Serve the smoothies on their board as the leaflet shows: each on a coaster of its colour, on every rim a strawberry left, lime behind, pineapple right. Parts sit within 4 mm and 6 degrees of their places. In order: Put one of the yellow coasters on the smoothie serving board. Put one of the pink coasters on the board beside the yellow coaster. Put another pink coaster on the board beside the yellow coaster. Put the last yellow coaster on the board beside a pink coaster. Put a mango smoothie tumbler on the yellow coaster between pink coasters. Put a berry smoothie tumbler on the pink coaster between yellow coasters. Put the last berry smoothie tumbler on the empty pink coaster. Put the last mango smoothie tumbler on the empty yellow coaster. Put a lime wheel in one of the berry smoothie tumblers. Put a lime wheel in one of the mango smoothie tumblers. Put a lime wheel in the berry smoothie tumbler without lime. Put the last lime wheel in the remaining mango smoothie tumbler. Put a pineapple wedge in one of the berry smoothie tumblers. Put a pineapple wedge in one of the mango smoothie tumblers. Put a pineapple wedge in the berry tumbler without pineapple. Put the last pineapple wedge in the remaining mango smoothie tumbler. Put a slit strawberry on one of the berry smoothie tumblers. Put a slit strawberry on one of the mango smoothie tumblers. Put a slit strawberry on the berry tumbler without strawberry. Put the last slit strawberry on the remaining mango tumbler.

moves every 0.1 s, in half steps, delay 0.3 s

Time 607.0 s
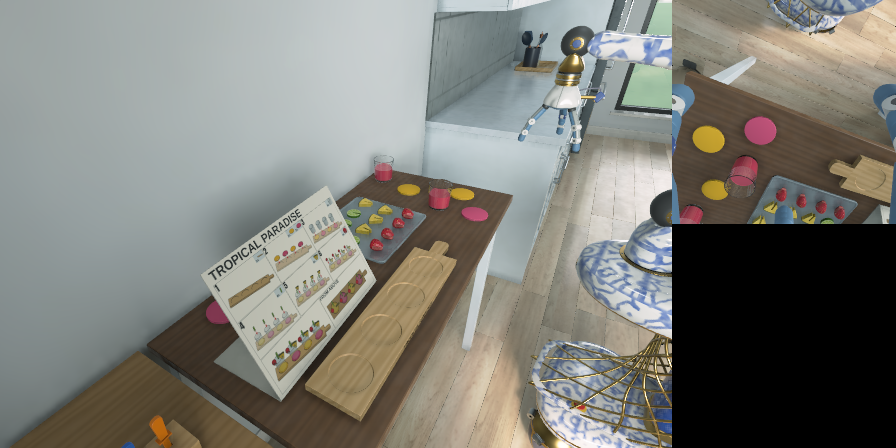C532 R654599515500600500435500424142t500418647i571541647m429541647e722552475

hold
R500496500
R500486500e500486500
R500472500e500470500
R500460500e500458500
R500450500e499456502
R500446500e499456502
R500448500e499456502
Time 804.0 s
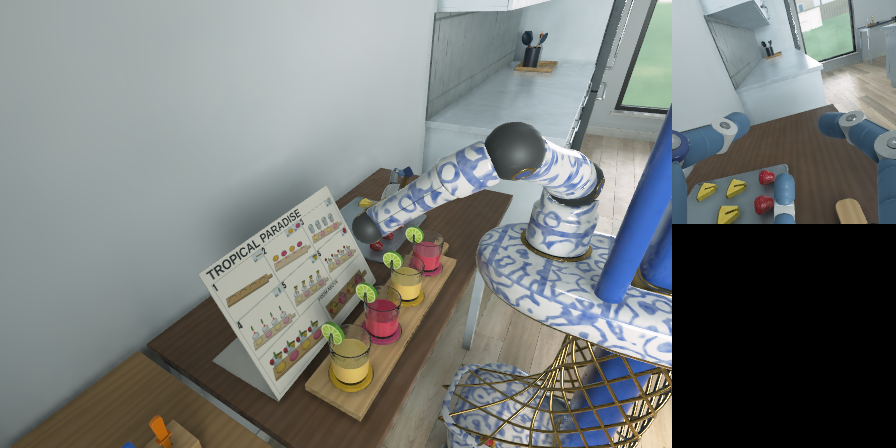C532 R554615483557501582557572460061t500462647i533519647m467519647e576563407

B502444499
B502448500
B502453500
B502458499
B502463499
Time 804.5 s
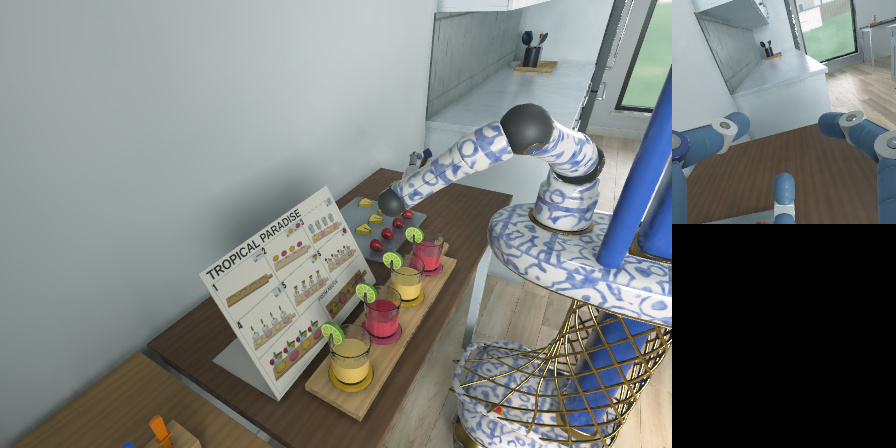C532 R570615510557501582557572460061t500462647i533519647m467519647e592563433

B501467500
B501473500
B501479499
B501485499
B500491500
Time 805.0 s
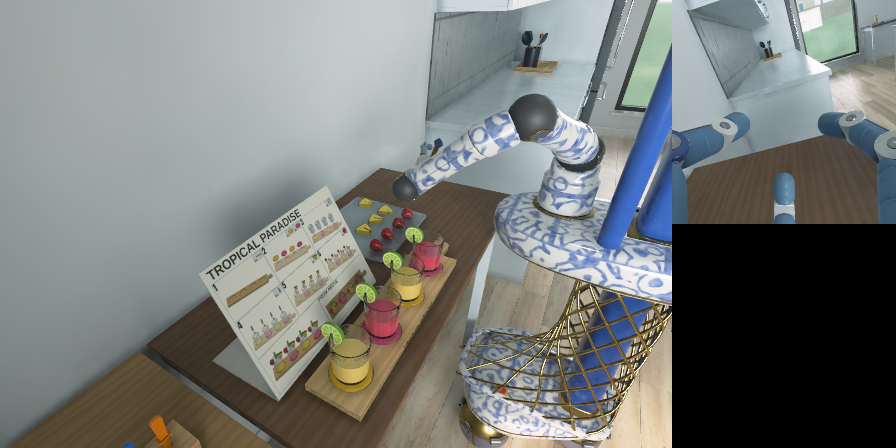C532 R580615526557501582557572460061t500462647i533519647m467519647e602563449

hold
hold
hold
hold
hold
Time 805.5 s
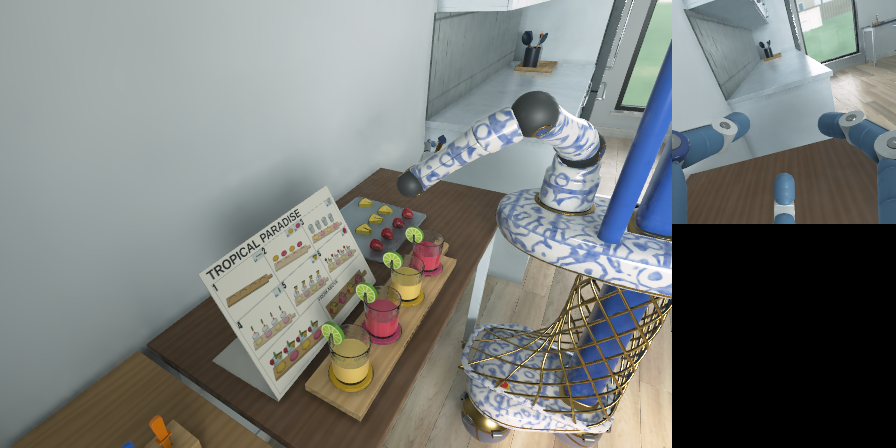C532 R582615529557501582557572460061t500462647i533519647m467519647e604563453

hold
R497498519508488506500t500497500i502501500m498501500
R493496539515476513500
R489496556519462518500
R486496564518452523500
R484498562509448521500e533488473
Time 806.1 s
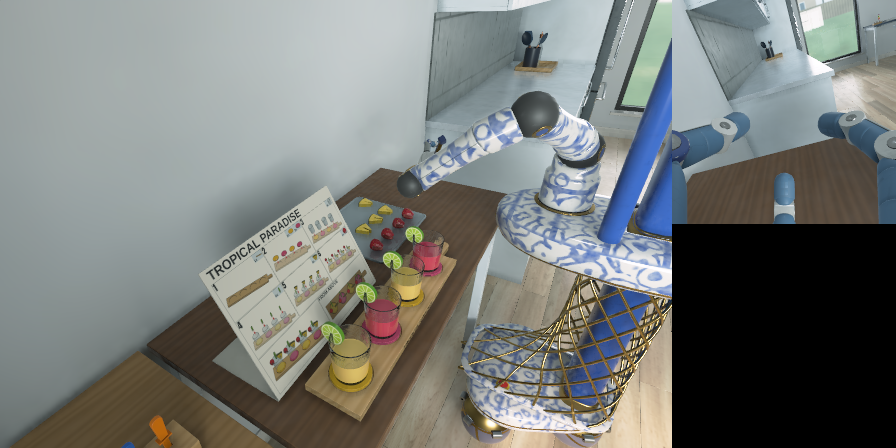C532 R581615532553499585557575466063t500460647i534520647m466520647e606563451

R481498557501446514500e535480477
R480500549490446505500
R481500539482448493500
R485498527476450479500
R489494519473452467500
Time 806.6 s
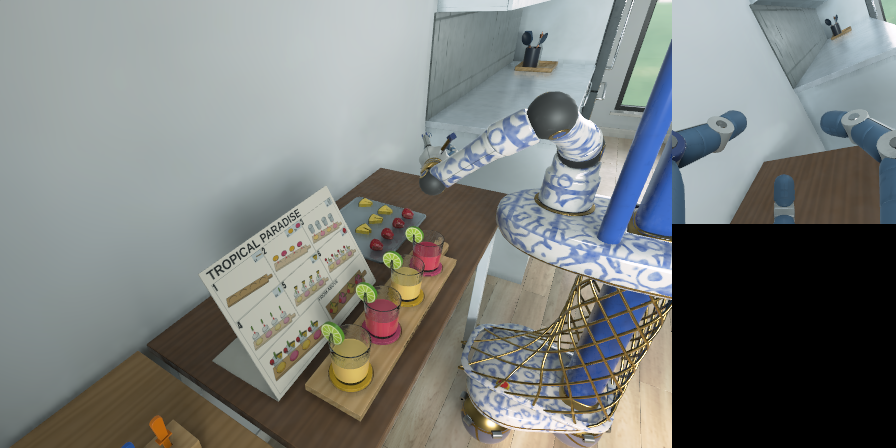C532 R576614548514497599552585495066t500459647i535520647m465520647e613560445

R493492512473452451500e563412534
R495488506477450441500e570400556
R496486499479446435500e580396573
R497484495484442432500e588400585
R495484490491436433500
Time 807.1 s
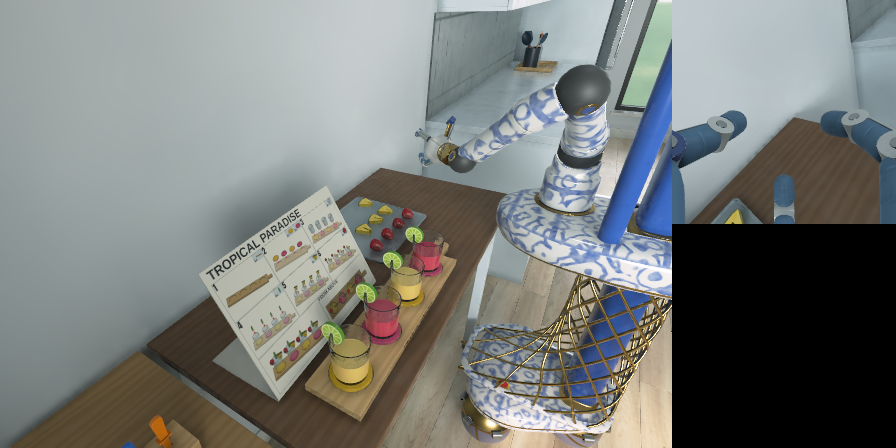C532 R571613553475522594574567505066t500459647i535520647m465520647e628542451

R494484492495432438500
R488486493498428443500
R487488494500424448500
R483494499502420454500
R478500505499420460500
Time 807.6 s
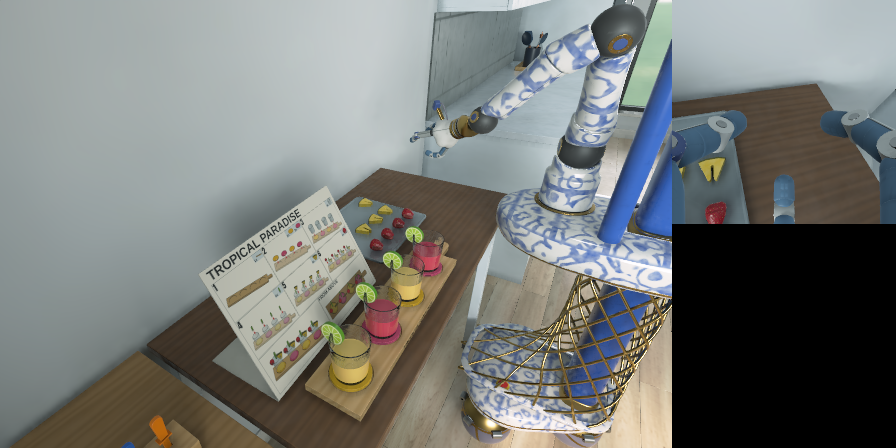C532 R569610551451553569586518547066t500459647i535520647m465520647e649522471

R474516515496424468500
R468528520492428472500
R458546525487436476500
R451564530481446476500
R446586527475462471500
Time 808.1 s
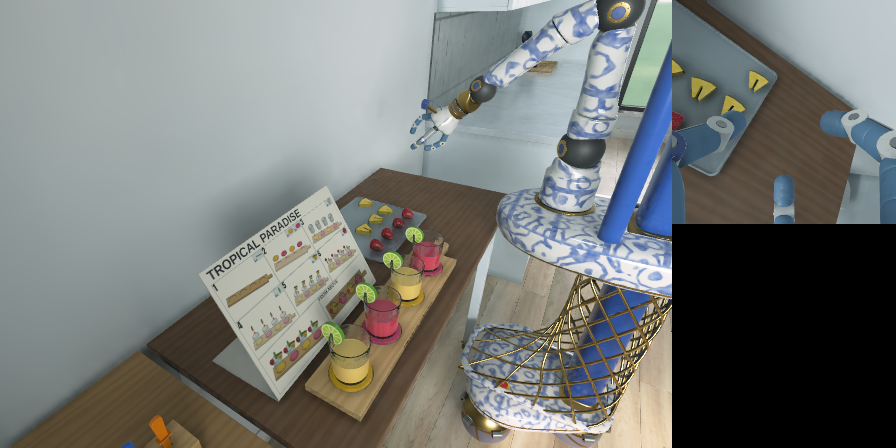C532 R563612550440575528537494593066t500459647i535520647m465520647e657517504

R442602522473480464500
R438612511478498455500
R435610503484514450500
R432600490497526451500
R435588481507532454500
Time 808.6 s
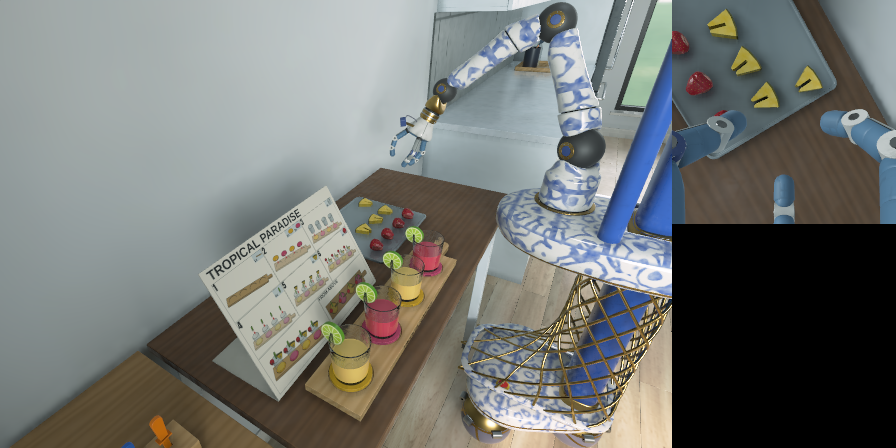C532 R551633555459591491502510599066t500459647i535520647m465520647e636533539

R447564479515530463500
R461540481516524474500
R479516488512514489500
hold
hold
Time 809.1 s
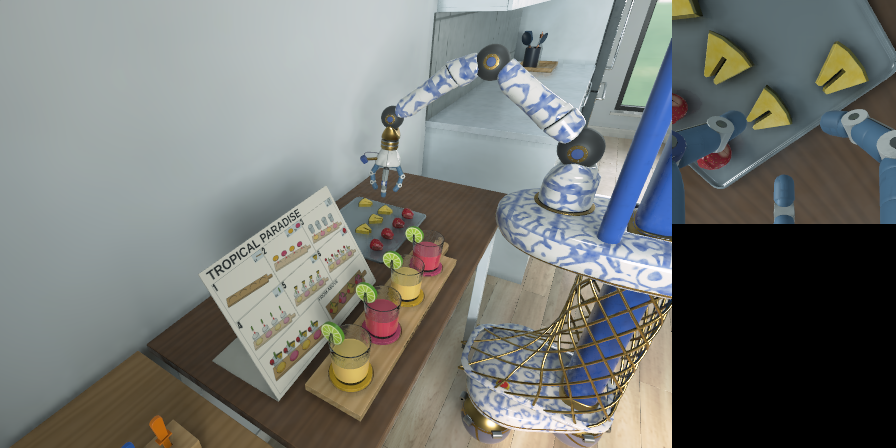C532 R537656553497600497526504596066t500459647i535520647m465520647e604553532

hold
Rt500496500i491495500m506497500
Ri495497502
Ri495497502m505497500
Ri494497502
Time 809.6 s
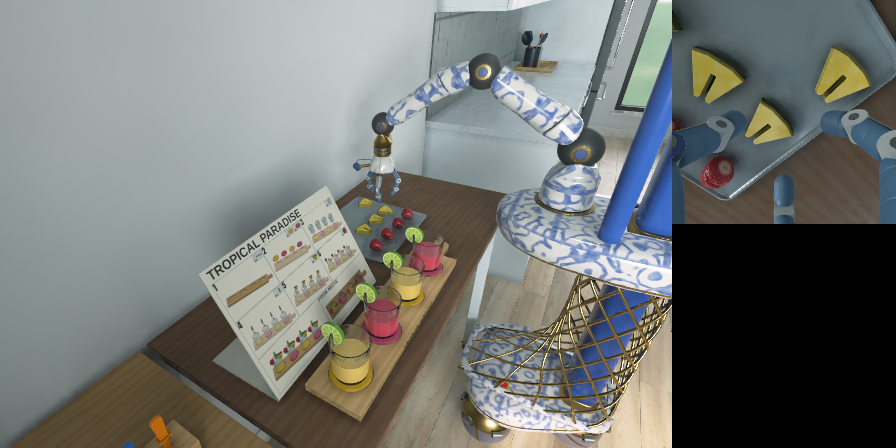C532 R535657551500600501530499595066t500459647i535520647m465520647e602554531

Ri493496501
Ri492496500
Ri491495499
Ri491495498
Ri491494498
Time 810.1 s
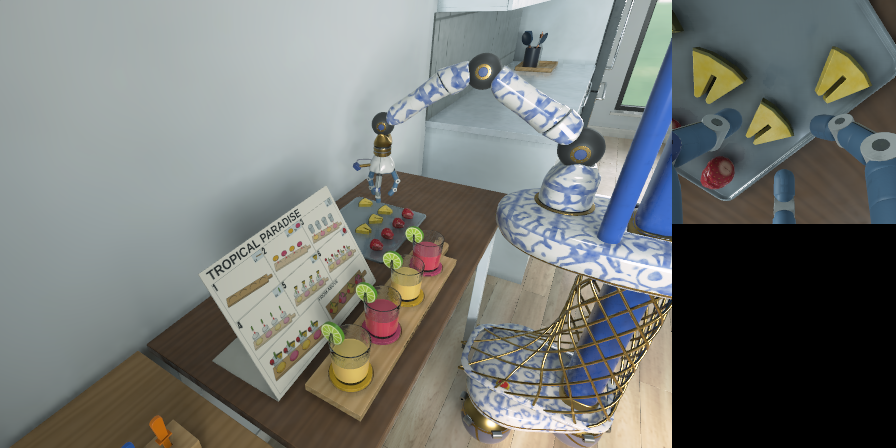C532 R535657551500600501530500595056t500455647i525515649m471517647e602554531

Ri493496498
hold
hold
hold
hold
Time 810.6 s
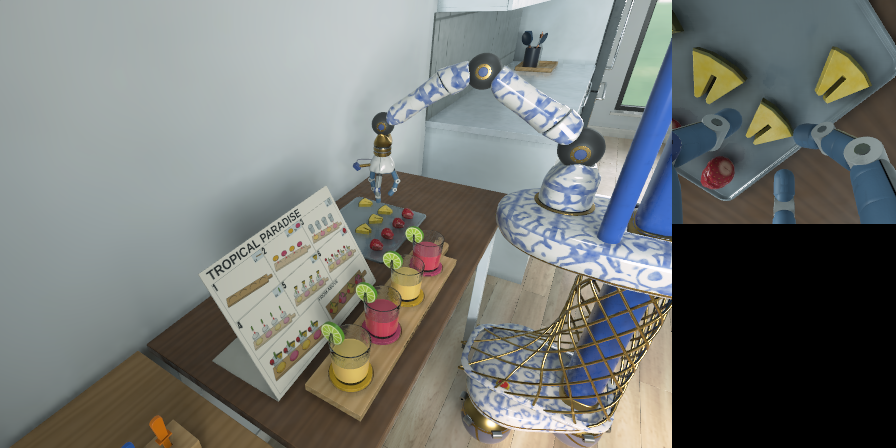C532 R535657551500600501530500595047t500455647i513508647m471517647e602554531

R500500503
hold
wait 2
R503522500498506499500
R506544500498510499500
R506554500498508499500
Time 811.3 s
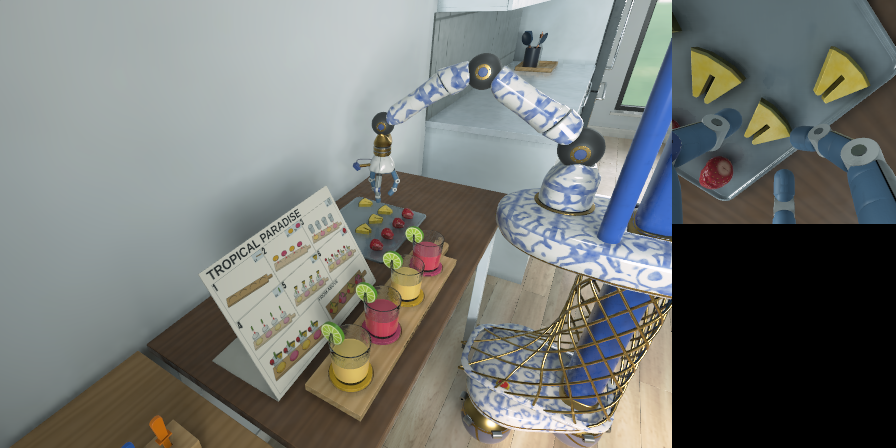C532 R535657552500600501530500595046t500455647i512507647m471517647e602554531

R506548500500506500500
R503538500
R500526500
R500514500
hold
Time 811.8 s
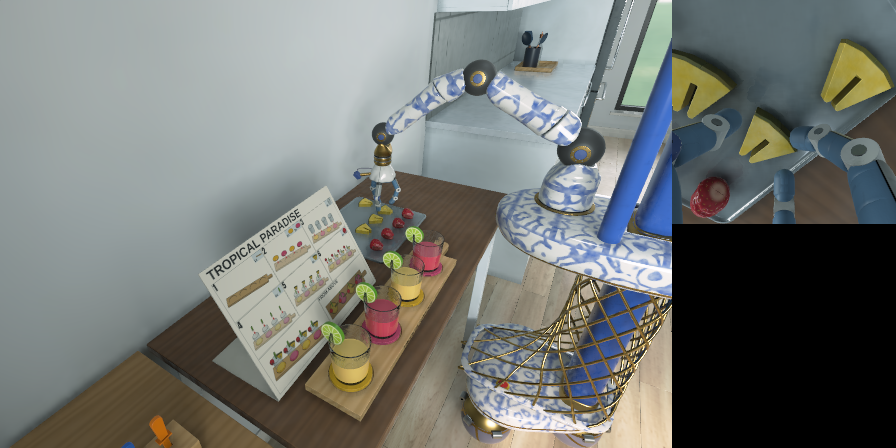C532 R536668552501600500536500593046t500455647i512507647m471517647e599560532

R502500501
hold
Rt500507500i493496499m508495500
Rm507496501
Rm506496500
Rm503498500
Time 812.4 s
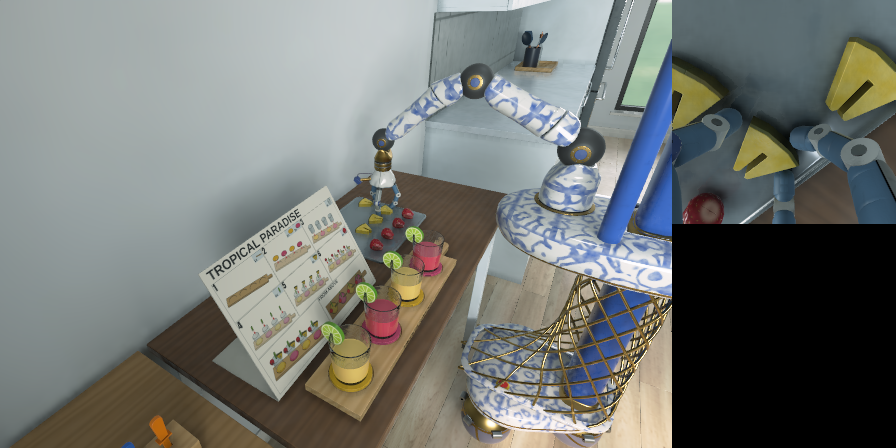C532 R536671552501600500536500593046t500455647i512507647m471517647e599561532

Rt500503499i496497498
Rt500505499i494496497
Rt500506499i493496496
Rt500506499i492495496
Rt500506499i492495495
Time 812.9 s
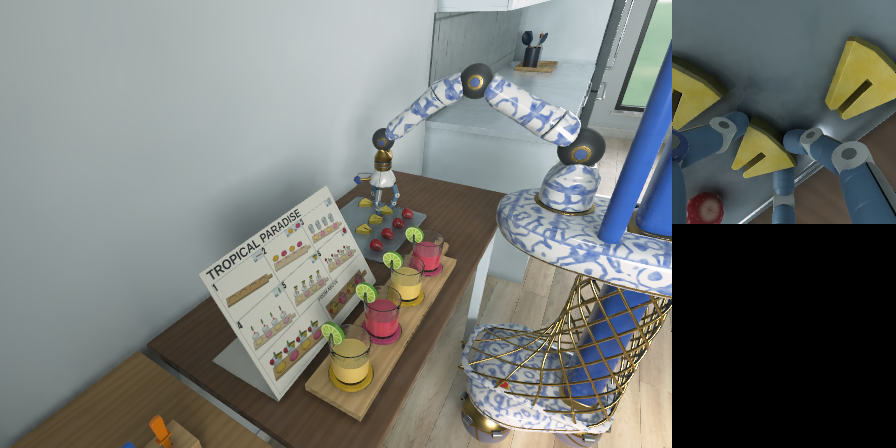C532 R536671552501600500536500593034t500461647i507504646m476514648e599561532

Ri492494494
hold
hold
R500488500
R500474500500498500500
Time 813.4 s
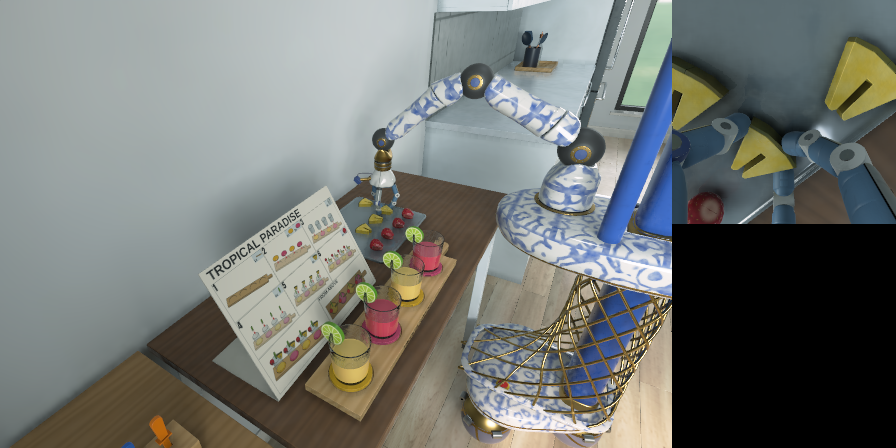C532 R536671552501600500536500593032t500463647i505504645m475514648e599561532

R501454496501486498500t500499500i501499501
R503444487504470493500i504499502e514474493
R511440468506446484500i505499503
R520442451507426480500t500502499i504498501
R522452443508414475500t500504499i501499500
